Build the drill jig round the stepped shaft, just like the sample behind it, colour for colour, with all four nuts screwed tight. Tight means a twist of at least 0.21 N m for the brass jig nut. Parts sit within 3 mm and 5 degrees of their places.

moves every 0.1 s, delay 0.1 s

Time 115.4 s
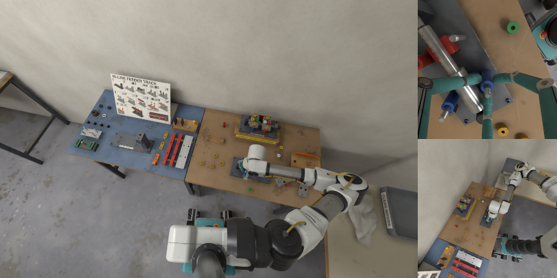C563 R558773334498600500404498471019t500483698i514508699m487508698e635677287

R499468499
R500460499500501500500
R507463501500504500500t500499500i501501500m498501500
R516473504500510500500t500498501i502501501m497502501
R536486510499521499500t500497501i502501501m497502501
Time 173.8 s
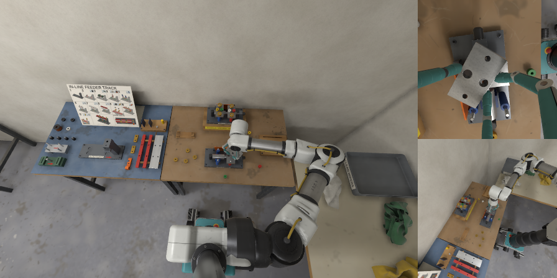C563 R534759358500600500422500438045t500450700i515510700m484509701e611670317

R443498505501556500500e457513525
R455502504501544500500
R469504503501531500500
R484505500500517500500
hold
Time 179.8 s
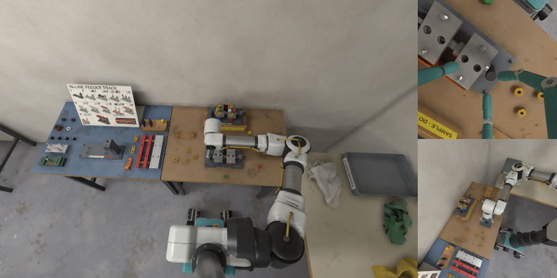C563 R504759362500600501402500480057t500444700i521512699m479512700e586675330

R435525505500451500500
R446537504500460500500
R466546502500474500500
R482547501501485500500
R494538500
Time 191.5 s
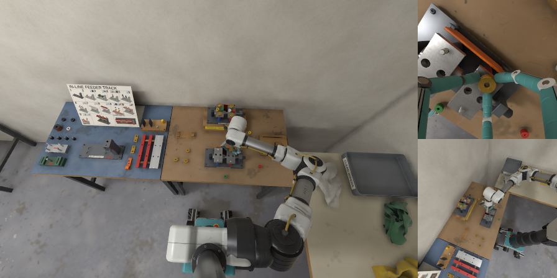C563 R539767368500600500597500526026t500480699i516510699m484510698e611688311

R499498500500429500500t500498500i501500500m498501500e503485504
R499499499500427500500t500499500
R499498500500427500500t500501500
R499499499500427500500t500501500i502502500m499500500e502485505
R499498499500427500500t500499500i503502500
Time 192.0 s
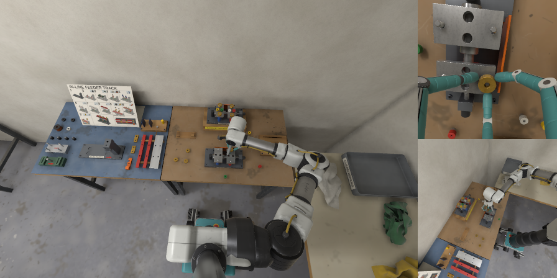C563 R539767369500600500525500597029t500478699i517510699m482511699e611682313

R499498499500427500500m499501501
R499498499500427500500t500498501m499501501
R499498499500426500500m499501501e501486504
R499499499500426499500m499500500
R499498500500426499500
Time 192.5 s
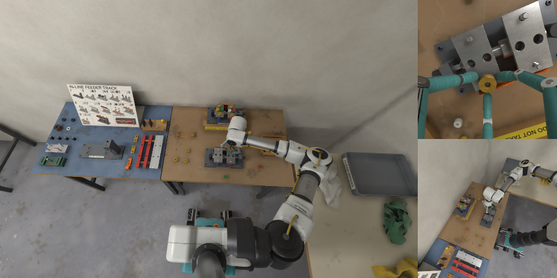C563 R539767368500600500426500567034t500476700i520512699m480512700e612676315

R499499499500427499500
R499499499500427500500e501488503
R499499499500427500500
R500498499500427500500
R499498499500427500500
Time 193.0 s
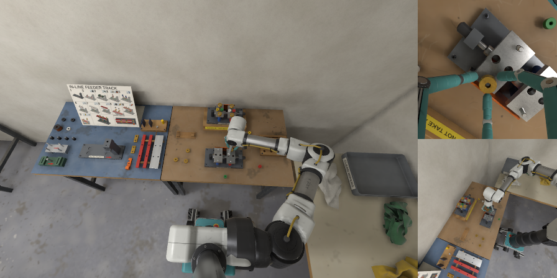C563 R539767369500600500406500465035t500476700i520512699m479512699e612671317

R499499499500427500500e499487504
R499499499500426500500
R499499500500426500500
R499499499500426500500
R499498499500427500500
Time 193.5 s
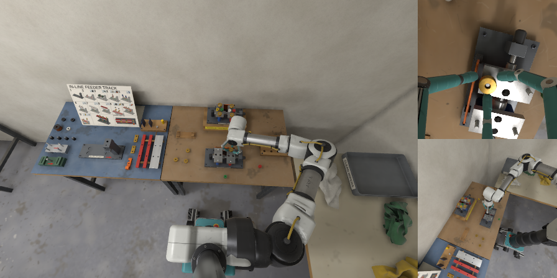C563 R539767369500600500488500401035t500476700i520512699m479512699e611667318

R499499499500427500500e498490503
R499498499501431500500
R499498500501451500500
R499499499500474500500
R499499499
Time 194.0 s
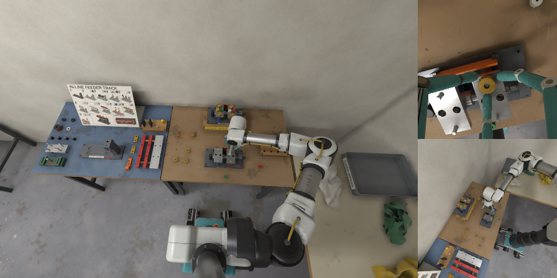C563 R539767369500600500574500432035t500476700i520512699m479512699e610664319

hold
hold
Rt500503500i498499500m502499500
Rt500505500i496497500m504498500
R499499499501501500500t500505500
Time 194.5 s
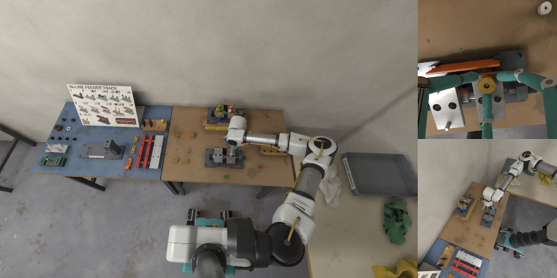C563 R539767369500600500576500435030t500479700i518511699m481511699e610664319

Rt500504500i496498500m504498500
R499499499500501500500t500504499i496498499m505497499
R499499499500502500500t500508497i491495496m510494496
R499499499500505500500
R499499499500510500500t500508497i491495497m510494496
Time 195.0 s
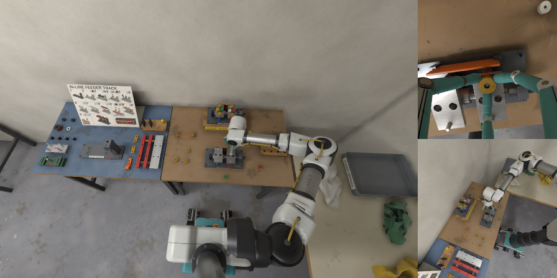C563 R539767369500600500574500433023t500483699i515508698m484510699e610664319

R500498499500524500500t500510497i488493496m513492495
R500498499500539499500t500511497i487493496m514491495e501503499
R500498499500555499500m513490495
R499498499500564500500
R499499499500570500500t500513496i485493494m516489494
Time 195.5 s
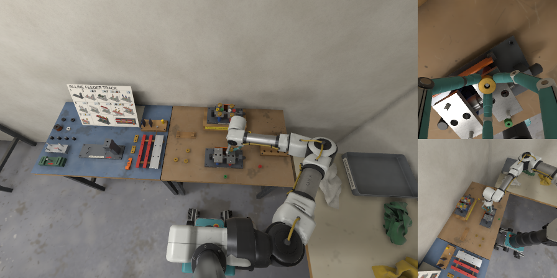C563 R539767368500600500524500403022t500483699i515508699m484510699e611666318

R499499499500572500500t500511496i487494495m513490495e502508497
R499499499500573500500t500510497
R499498500500573500500t500512496i485492494m515488494
R499498499500573500500t500513496i482490493m518487493
R499498500500572499500t500512496i483492494m515488494
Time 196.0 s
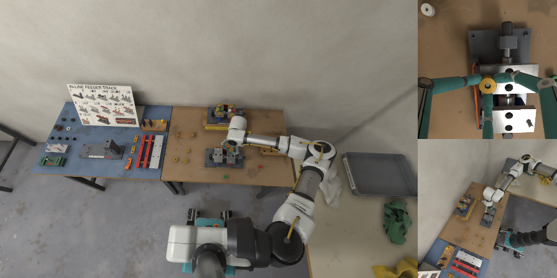C563 R539767368500600500426500433022t500484698i515508699m485510699e612670317

R499499500500572499500t500513496i481490493m517486493e500511497
R499499500500573500500t500515495i479489492m519485492
R499498500501573500500
R499498500501573500500i478490492e501511496
R499498500500573500500m518485492
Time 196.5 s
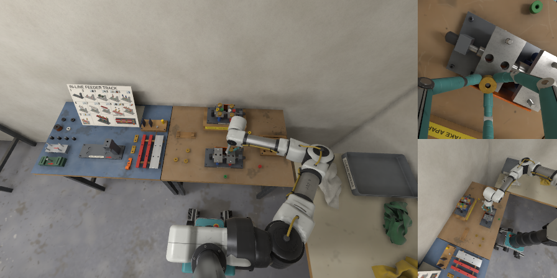C563 R539767368500600500406500534022t500484699i516508699m485510699e612676316

R499499500500573500500
R500499501500573500500t500515495i479491492m517486492e501509496
R500499500500572500500
R500498500500572500500
R500498500500573499500
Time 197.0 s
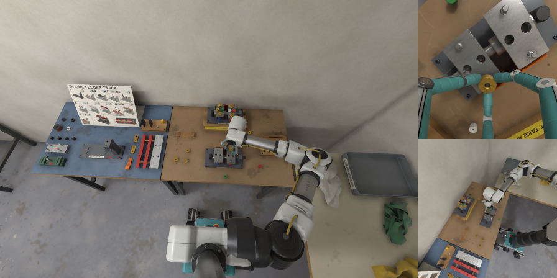C563 R539767368499600500485500599022t500483699i515508699m485509699e612680314

R500498500500573499500
R500499500500573499500t500516494i478491491m517485492e499513495
R500499500501573500500
R500499500501573500500
R500498499500573500500e499513494
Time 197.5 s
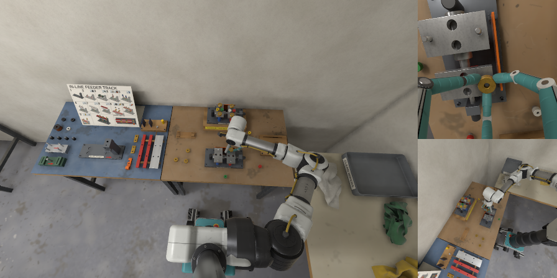C563 R539767369500600500581500559022t500482698i514508698m484508699e611687312

R500498499500569500500i480492493m519487492
R500498499500548499500
R500498499500525499500
Rt500511497i487495496m513491495
R500498499500502500500t500513496i485493494m515490494
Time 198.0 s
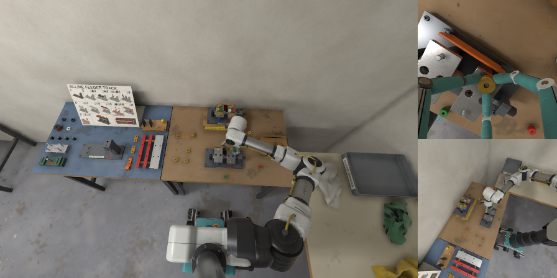C563 R539767369500600500600500499022t500482698i514508698m484508699e610690310

Rt500515495i483492493m518489493
Rt500512496i486493495m514491494
R499498499501497500500t500504499i495498499m505497499
R499498499501491500500t500499500i500501500m499500500
R499498499500477500500t500499500i501501500m499501500
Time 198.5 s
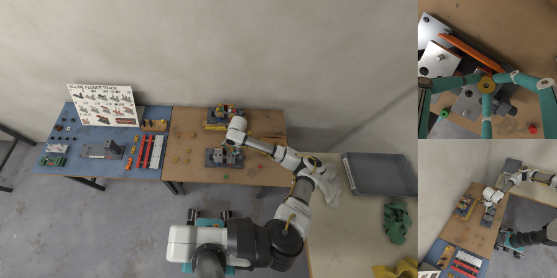C563 R539767369500600500600500502024t500481699i515508699m483508699e610690310

R499499499500461500500t500498500i502501500m499501500e502490504
R499499499500446499500t500498500i502501500m499501500
R499499499500435500500i502501500m498501500
R499499499500430500500e503485505
R499499499500428500500i502501500m499501500
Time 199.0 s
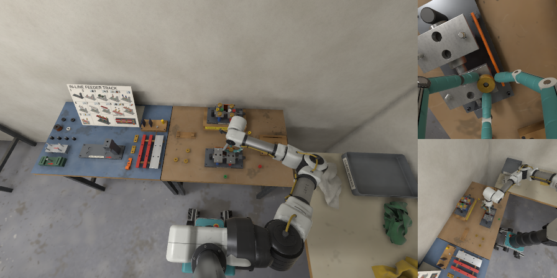C563 R539767369500600500570500571030t500478699i518510699m480510699e611685312

R499499499500427500500t500499500i502501500
R499499499500427500500i502501500m500501500e503485504
R499499499500427500500
R499498499500427500500t500499500m499501500
R499499499500427499500i501501500
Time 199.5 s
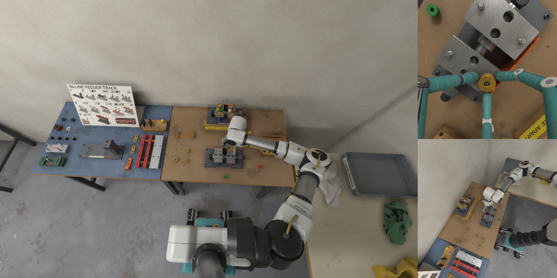C563 R539767369500600500470500595033t500477699i520511699m480511699e612679314

R499498499500427499500e501487504
R499499499500427500500
R498498499500427500500
R499499499500427500500e500487504
R499499499500427500500
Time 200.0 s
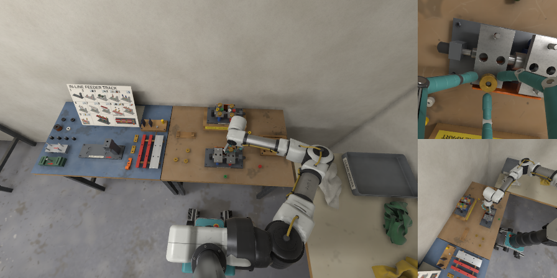C563 R539767369500600500402500518035t500476699i521512699m479512699e612674316

R499499499500427499500
R499499499500427499500
R499499499500427500500e500487503
R499498499500427500500
R499498499500427500500
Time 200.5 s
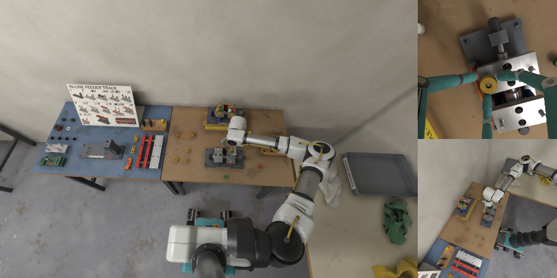C563 R539767369500600500438500421035t500476699i521512699m479512699e611669318

R498498499500427500500
R499499499500427500500
R499499499500427500500e499488503
R499499499500427500500
R499499499500431500500
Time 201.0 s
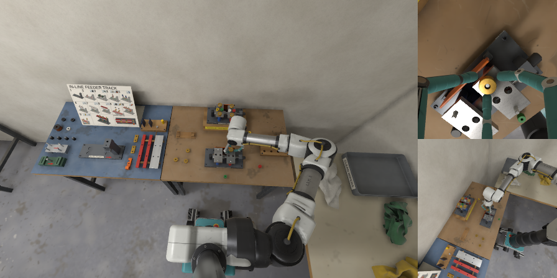C563 R539767369500600500541500409035t500476699i521512699m479512699e610664319

R498499499500451500500
R499499499500474500500
hold
hold
hold
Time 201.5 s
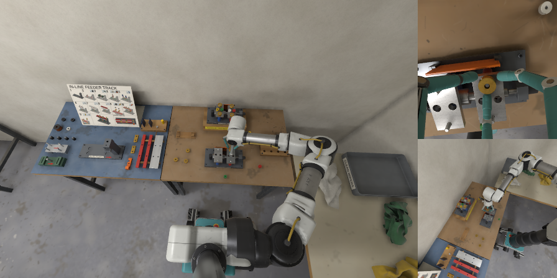C563 R539767369500600500576500435035t500476699i521512699m479512699e610663320

Rt500502500i499499500m502499500
Rt500504500i497498500m504498500
R499499499501501500500
Rt500504500i497498500m504498500
Rt500503501i497498501m500501500
R499499499500502500500i497498501
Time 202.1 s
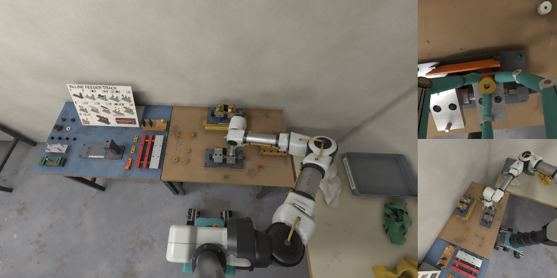C563 R539767369500600500575500434026t500481699i517509699m482510700e610663319

R499499499500505500500t500504499i495498499m507496498
R499499499500511500500t500506497i492496497m511493497
R499499499500524500500
R499498499500539500500t500509497i490495496m512492496
R499498499500554500500t500512497i486494495m515490495e502504498
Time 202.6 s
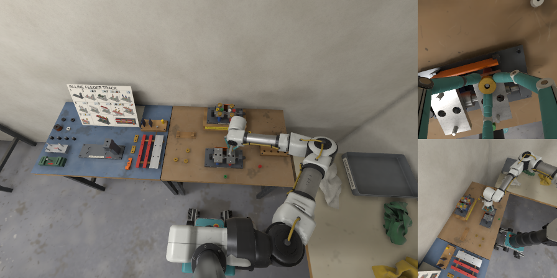C563 R539767369500600500557500418023t500482699i515508699m484510699e611665319

R499498499500564500500t500513496i485493494m516489494
R499498499500570500500m516488494
R499499499500572500500
R498498499500573500500
R498498500500573500500i484493494m516487494e501510497
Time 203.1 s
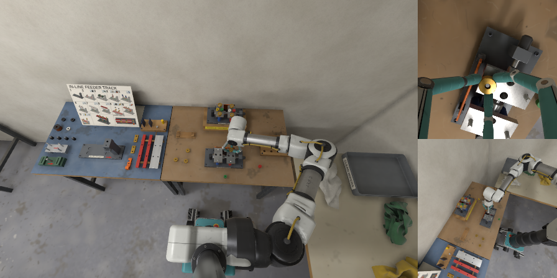C563 R539767369500600500461500408022t500483699i515507699m484511699e611668318

R498498500500573500500t500514496i482492494m518485493
R499498500500572500500t500515495i479491492m518485492
R499499500500572500500e500511497
R499499500500573500500i481492493m516486493
R499499500500573500500t500514495i481493493
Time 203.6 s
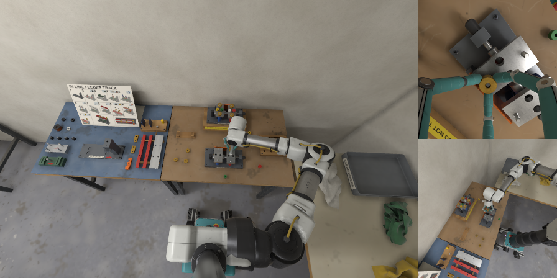C563 R539767369500600500400500491022t500484699i516508699m485510699e611673316

R499498501500573500500e501510496
R499498501500573500500
R499499501500573499500
R499499501500573499500i480492492
R499499501501573500500e501512495
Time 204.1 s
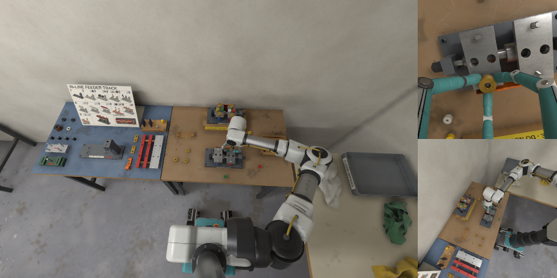C563 R539767369500600500446500584022t500483699i515508699m485509699e611679315

R500498501501573500500t501516495i479491492m518486492
R500498500501573500500t501518494m520487492
R500498501500572500500i478490492m521487491e500512495
R500498500500572500500
R500498500500573500500i479490492
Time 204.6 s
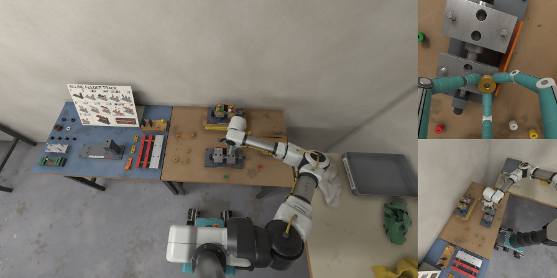C563 R539767369500600500548500588022t500483699i515507699m484509699e611684313

R500499500500573500500e499514494
R500499500500573500500
R500498500501569499500
R500499500501549499500t501517495i481491493m520487492
Re500503498
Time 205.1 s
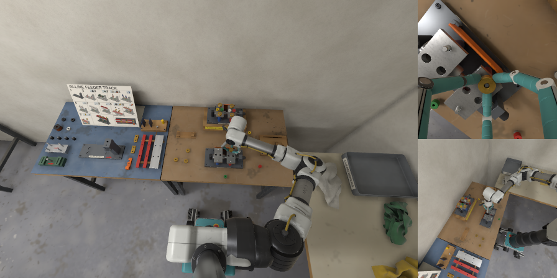C563 R539767369500600500600500506022t500483699i514507699m484509699e610690311

R500498500500508500500
hold
Rt501516495i483491493m520488492
Rt501512496i487493495m515491494
R500498499500497500500t500504499i496498499m505497499
R499499499500491500500t500499500i500501500m499500500
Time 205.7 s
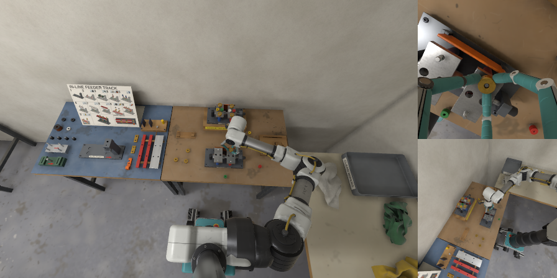C563 R539767369500600500600500498022t500482699i514508699m484508699e610690311

R499499499500477500500t500499500i501501500m499501500
R499499499501462500500t500499500i502501500m499501500
R499499499501446500500t500498500i502501500m499502500e504487504
R499499499500435500500t500497500i503501500m498502500
R499498499500429499500
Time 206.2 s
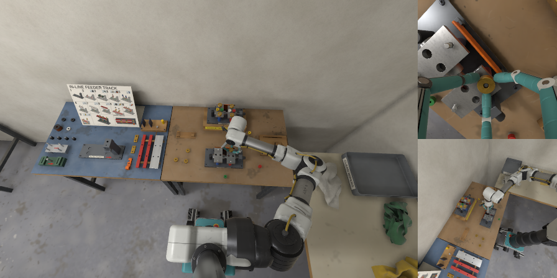C563 R539767369500600501589500545029t500479699i517509699m481510700e611686312

R499499499500427499500i503501500
R499499498500427500500i502502500e503485504
R499499499500427500500m500501500
R499499499500427500500t500499500i501501500
R499499499500427500500
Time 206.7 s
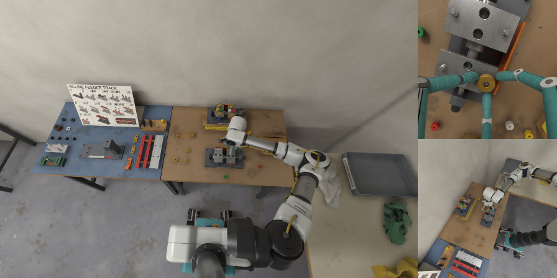C563 R539767369500600501502499600034t500477699i520511699m480512700e611681314

R499499499500427499500e502485504
R499498499500427499500
R499499499500427499500
R499498499499427500500
R499498499500427500500
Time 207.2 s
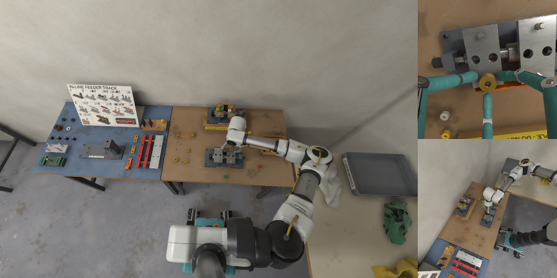C563 R539767369500600501412500548035t500476699i520512699m480512700e612675316

R499498499500427500500e500487504
R499499499500427499500
R499499499500427499500
R499499499500427499500
R499499499500427500500e500487503
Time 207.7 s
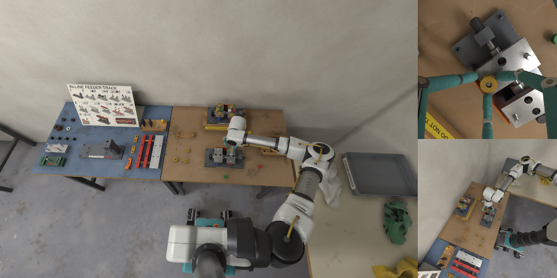C563 R539767369500600500417500445035t500476699i520512699m480512700e611670317

R499499498500427500500
R498498499500427500500
R498499499500427500500
R499499499500427500500
R499499499500427500500e498491503
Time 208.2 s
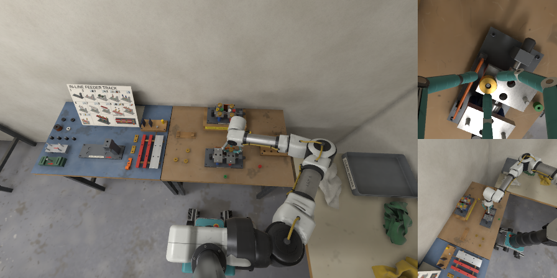C563 R539767369500600500510500401035t500476699i520512699m480512700e611666319

R499498499500431500500
R499498499500451500500
R499499499500474500500
hold
hold
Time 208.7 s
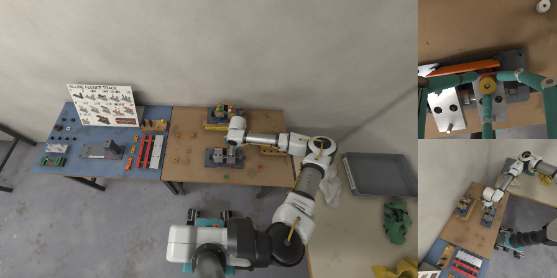C563 R539767369500600500576500435035t500476699i520512699m480512700e610664319

hold
Rt500502500i498499500m503498499
Rt500504500i496498500m505497499
R499499499500501500500t500504500m505497500
Rt500504500i496498500m499500500
Rt500501500i499499500m502499500
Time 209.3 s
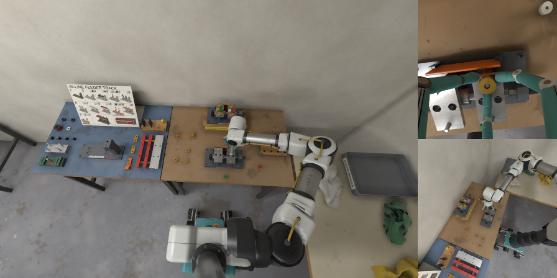C563 R539767369500600500576500435027t500480699i517510699m482510700e610664320

R499499499501502499500t500505498i492496497m509495497
R499499499501505499500t500508497i489494496m514492495
R499499499500511500500t500507498i491495497m512493496
R499498499500524500500t500508498i489494496m513492495
R499498499500539500500t500509497i486493495m515491494e502503498
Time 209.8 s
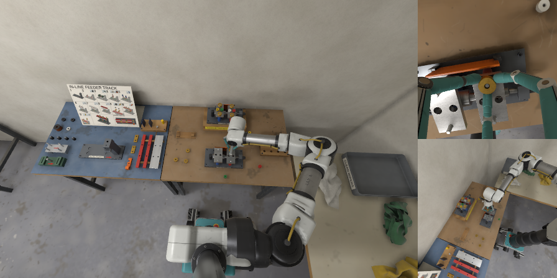C563 R539767369500600500570500429023t500483698i515508699m484510699e610664319

R499498499500554500500
R499498500500564500500i485494495m514490495
R499498500500570500500i485495495e502509497
R499498500500572500500
R499498500501573500500t500509497i484494494m515489494
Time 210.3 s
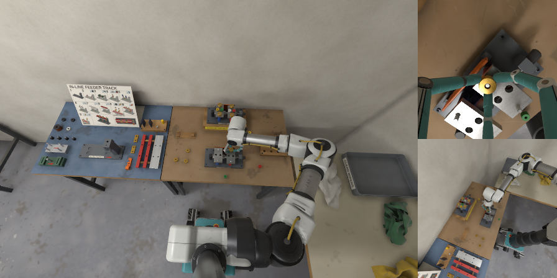C563 R539767369500600500492500400023t500483698i515508699m484511699e611667318

R499498500501573500500t500510497i481492493m517487493e502511496
R499498500501573500500t500512496i479491492m519486492
R499498500500573500500t500513496i477490492m520485492
R499498500500573500500e501509497
R499498500500573500500i477490491m518485492
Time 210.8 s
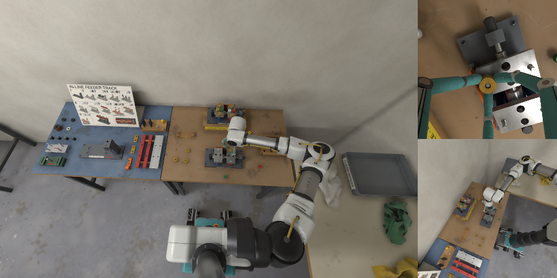C563 R539767369500600500408500460022t500484698i516508699m485510699e611672317

R499498501500572500500
R499499501500572500500
R499498501501573500500e501511496
R499498501501573500500
R500498501501573500500
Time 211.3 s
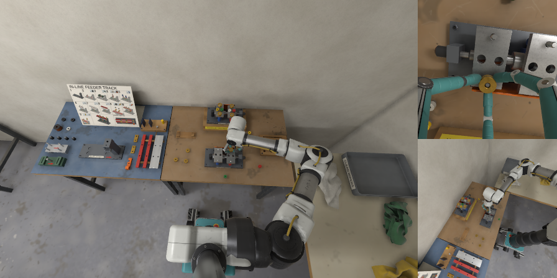C563 R539767369500600500422500562022t500483698i516508699m485509699e611677315

R500498501500573500500i477492491
R500498501500573500500e500512495
R500499500500573500500
R500499500500573500500
R500499500501573500500e500512495
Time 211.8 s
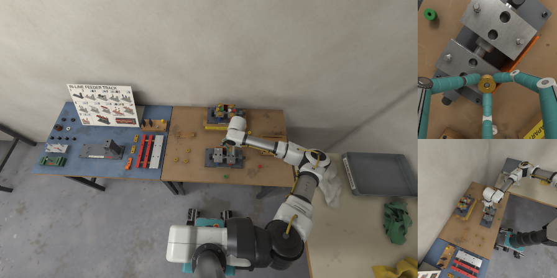C563 R539768369500600500518500598022t500482698i515508698m484509699e611683313

R500498500500573499500
R500498500500572499500
R500498500500572500500t500515495i479492492
R500499499501569500500e499513494
R500499499501549500500
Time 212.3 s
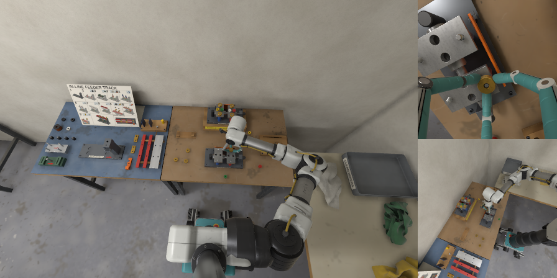C563 R539767369500600500595500531022t500482698i514508698m484508699e610689311

hold
hold
R499498499500502500500i480492493m521488492
hold
hold
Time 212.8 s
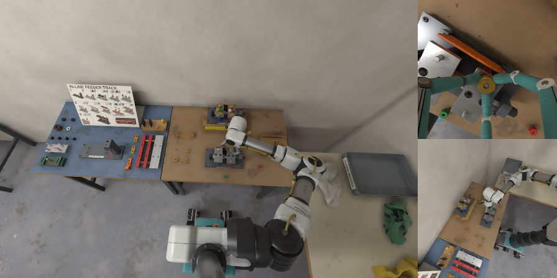C563 R539767369500600500600500499022t500482698i514508698m484508699e610690311

R499498499500497499500t500509497i488495496m513492495
R499498499500492499500t500503499i496498499m504497499
R499499499500477500500t500499500i501500500m499500500
R499499499500462500500t500499500i501501500m499501500
R499499499500446500500t500499500i501501500e504488503
